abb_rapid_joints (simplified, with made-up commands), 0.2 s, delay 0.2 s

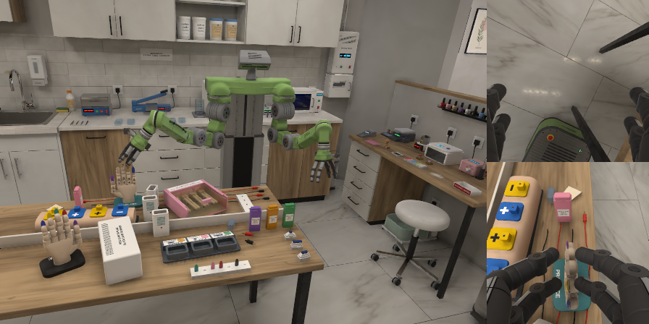R joints 46 15 82 29 14 -114 160, 424 -698 234, 5 -63 -78, -100 -7 -1, 16, tips 19 -16 146, 18 16 146, -18 14 146, -18 -15 146. L joints 12 -12 93 47 124 146 -131, 542 282 141, 27 2 -96, 45 -89 10, 126, tips 18 74 147, 18 -74 147, -18 -74 147, -18 74 147. Torso joints 619. Base. Camera 1934 -504 836, -90 23 -38, 23 97 5
T_ROB_R: MoveAbsJ [46.0,15.1,82.3,28.5,14.1,-114.4,159.5], v10, fine, tool0;
T_ROB_R: g_MoveTo 16.1;
T_ROB_R: Set_thumb [18.7,-16.3,146.5];
T_ROB_R: Set_index [18.4,15.8,146.4];
T_ROB_R: Set_middle [-18.4,14.4,146.3];
T_ROB_R: Set_ring [-18.4,-14.9,146.1];
T_ROB_L: MoveAbsJ [11.6,-12.4,93.0,46.6,123.7,145.7,-131.5], v10, fine, tool0;
T_ROB_L: g_MoveTo 126.1;
T_ROB_L: Set_thumb [18.4,74.0,146.6];
T_ROB_L: Set_index [18.4,-74.1,146.5];
T_ROB_L: Set_middle [-18.4,-74.1,146.5];
T_ROB_L: Set_ring [-18.4,74.1,146.5];
Set_torso [618.7];
Set_base [0.0,0.0,0.0];

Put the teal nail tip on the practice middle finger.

T_ROB_R: g_MoveTo 14.5;
T_ROB_R: Set_thumb [18.7,-15.3,146.3];
T_ROB_R: Set_index [18.4,15.2,146.5];
T_ROB_R: Set_middle [-18.4,14.6,146.3];
T_ROB_R: Set_ring [-18.4,-15.0,146.1];
Set_base [0.1,-0.2,0.0];
